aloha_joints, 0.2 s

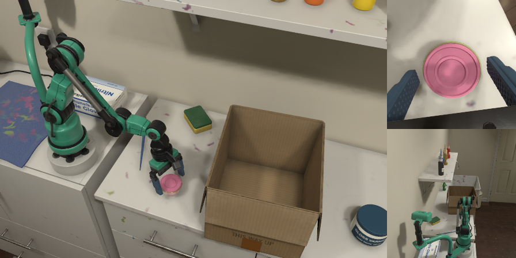R joints 44 24 147 -4 79 -157, 223 -237 45, 9 -19 -98, -92 -39 0, 76. Camera 24 -816 867, 30 64 -71, 91 -42 0
[0.773, 0.412, 2.560, -0.078, 1.374, -2.740, 1.00]

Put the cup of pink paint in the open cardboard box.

[0.775, 0.440, 2.588, -0.078, 1.375, -2.741, 1.00]
